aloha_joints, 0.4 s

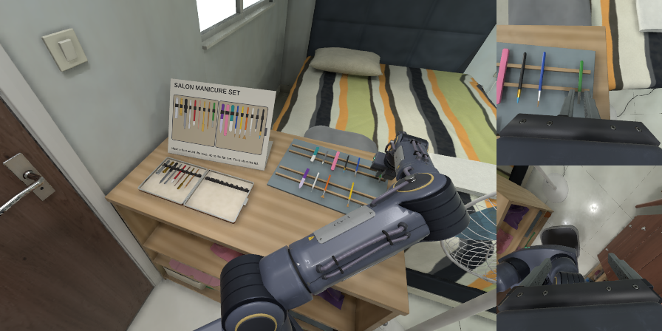R joints 24 -25 26 104 -9 98 -2, 241 -260 322, 0 0 -100, 0 -100 0, 110. L joints -14 68 -70 60 43 47 3, 674 421 45, 33 29 -90, 64 -76 -1, 17. Torso joints 442. Base. Head 67 44. Camera 4 76 660, 28 66 -70, 92 -39 0
[-0.243, 1.180, -1.226, 1.045, 0.755, 0.815, 0.055, 0.16, 0.427, -0.434, 0.458, 1.820, -0.164, 1.712, -0.029, 1.00, 0.442, 0.000, 0.000, 0.000, 1.174, 0.773]

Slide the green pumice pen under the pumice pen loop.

[-0.230, 1.194, -1.213, 1.042, 0.761, 0.797, 0.053, 0.16, 0.426, -0.435, 0.458, 1.820, -0.164, 1.712, -0.029, 1.00, 0.442, 0.000, 0.000, 0.000, 1.173, 0.773]
